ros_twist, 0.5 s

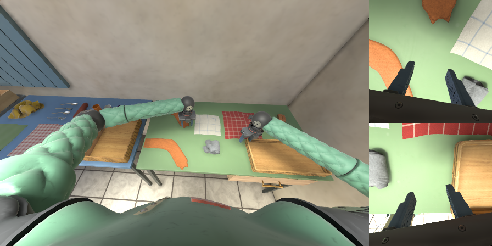R 543 -402 959, 0 1 -100, 15 -99 -1, 54. L 676 -21 950, 0 0 -100, 11 -99 0, 56. Base. Head 0 52. Camera 138 -4 1667, 61 0 -79, 0 -100 0

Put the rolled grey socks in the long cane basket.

right_twist: {linear: {x: 0.005, y: 0.059, z: -0.017}, angular: {x: -0.01, y: 0.01, z: -0.01}}
right_gripper: {position: 0.068}
left_twist: {linear: {x: 0.107, y: 0.127, z: 0.002}, angular: {x: 0.00, y: 0.01, z: -0.06}}
left_gripper: {position: 0.056}
cmd_vel: {linear: {x: 0.000, y: 0.000}, angular: {z: 0.000}}
head: {pan: 0.00, tilt: 0.00}
